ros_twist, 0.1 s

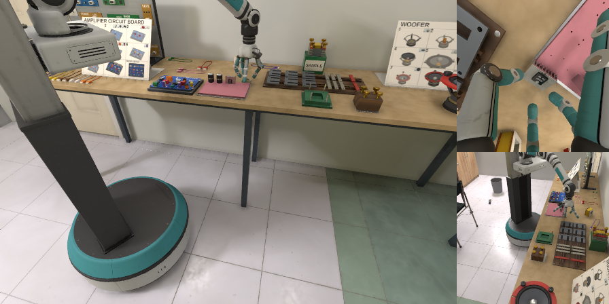R 753 -104 823, 0 0 -100, -33 94 0, 56, tips 0 -37 147, 113 -37 129, 21 29 146, -21 29 146, -111 -36 131. Base. Camera -81 -889 1239, 52 58 -63, 74 -67 -1

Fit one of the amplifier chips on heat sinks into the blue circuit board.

twist: {linear: {x: -0.001, y: 0.000, z: -0.062}, angular: {x: 0.00, y: 0.00, z: 0.00}}
gripper: {position: 0.057}
thumb: {thumb_x: 0.000, thumb_y: 0.000, thumb_z: 0.000}
index: {index_x: 0.000, index_y: 0.000, index_z: 0.000}
middle: {middle_x: 0.000, middle_y: 0.000, middle_z: 0.000}
ring: {ring_x: 0.000, ring_y: 0.000, ring_z: 0.000}
little: {little_x: 0.000, little_y: 0.000, little_z: 0.000}
cmd_vel: {linear: {x: 0.000, y: 0.000}, angular: {z: 0.00}}
